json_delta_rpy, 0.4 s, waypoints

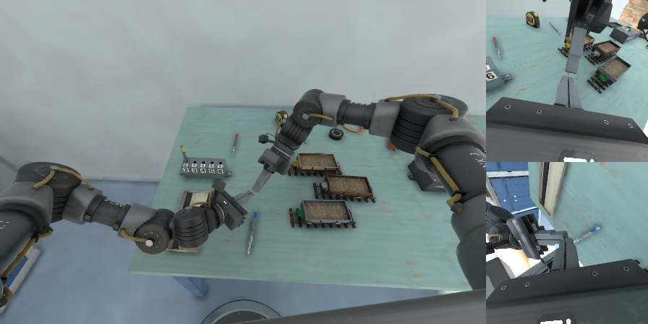R 472 -90 946, -46 58 -67, 41 -52 -75, 1. L 455 -62 932, 56 -72 -40, -79 -61 -1, 1. Base. Head -6 50. Camera 127 -8 1485, 64 -7 -76, -11 -99 0

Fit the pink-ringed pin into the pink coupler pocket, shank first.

{"right": {"position": {"x": 0.0, "y": 0.1, "z": 0.0}, "rotation": {"roll": -0.5, "pitch": 0.1, "yaw": 0.0}, "grip": 0.04}, "left": {"position": {"x": 0.1, "y": 0.1, "z": -0.2}, "grip": 0.09}}
